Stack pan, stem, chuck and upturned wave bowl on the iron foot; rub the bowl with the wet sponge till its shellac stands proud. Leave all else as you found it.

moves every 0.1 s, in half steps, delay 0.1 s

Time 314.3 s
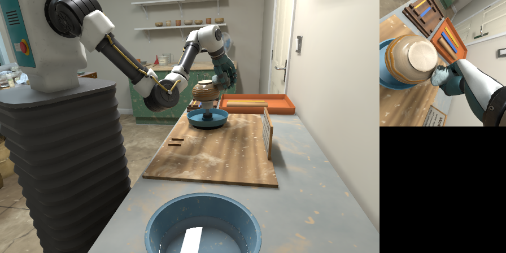C521 R537554509526593476523518596000t517546621i522559625m504555625r487551622l472554609e473546452

R501510575501458507500
R502508517501490507500
R504502452501524504500
R491498416500542500500
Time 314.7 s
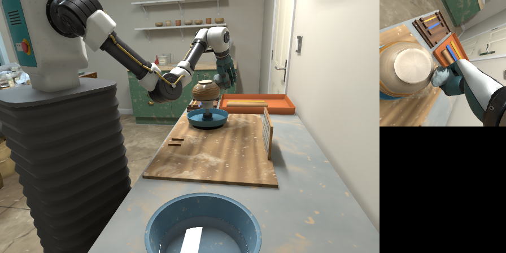C521 R538556516524595479510519598000t517546621i522559625m504555625r487551622l472554609e474543459

R476498423500540497500
R490490485499508496500
R509484550498472494500
R502486585499454493500
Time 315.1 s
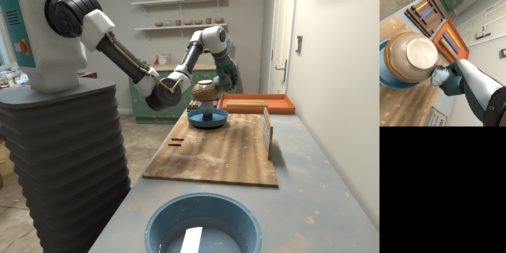C521 R537555506523594476525519595000t517546621i522559625m504555625r487551622l472554609e474546446

R488492579499456493500
R490494519499488496500
R499494456500524497500
R493498421501542502500
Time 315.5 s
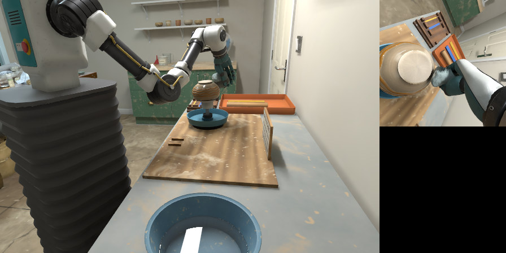C521 R537554517530593479508519598000t517546621i522559625m504555625r487551622l472554609e473544459

R486504428501540504500
R503506485501508507500
R525508547501472510500
R520516585500454513500
